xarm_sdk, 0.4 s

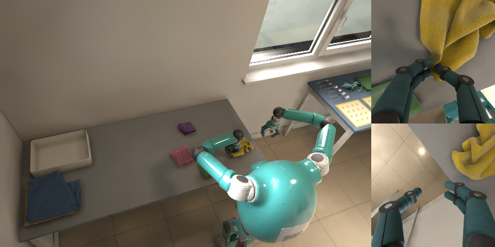R 439 -263 135, -1 -1 -100, 60 80 -1, 45, tips 0 -32 145, 12 31 147, -12 30 147. L 422 27 62, 13 -6 -99, -50 -86 -1, 0, tips 0 11 145, 12 -7 147, -12 -6 147. Base. Camera -434 759 1567, 60 -26 -76, -32 -95 7
right.set_servo_cartesian([438.7, -263.0, 134.7, -179.2, 0.0, 143.4])
right.set_gripper_position(304)
right.move_thumb(0.0, -31.7, 145.4)
right.move_index(11.5, 30.6, 147.0)
right.move_middle(-11.5, 30.5, 146.5)
left.set_servo_cartesian([421.9, 26.6, 61.7, -179.2, -8.1, -30.2])
left.set_gripper_position(0)
left.move_thumb(0.0, 10.5, 145.4)
left.move_index(11.5, -6.5, 146.7)
left.move_middle(-11.5, -6.4, 146.8)
base.move(0.0, 0.0, 0.0)

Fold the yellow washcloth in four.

right.set_servo_cartesian([438.6, -262.9, 134.5, -179.1, 0.0, 143.4])
right.move_thumb(0.0, -31.8, 145.2)
right.move_index(11.5, 30.5, 147.1)
right.move_middle(-11.5, 30.3, 146.7)
left.set_servo_cartesian([392.7, 47.5, 60.4, -179.5, -10.2, -33.0])
left.move_thumb(0.0, -19.3, 126.9)
left.move_index(11.5, 18.2, 132.9)
left.move_middle(-11.5, 17.3, 133.1)
base.move(-0.2, 0.2, 0.0)
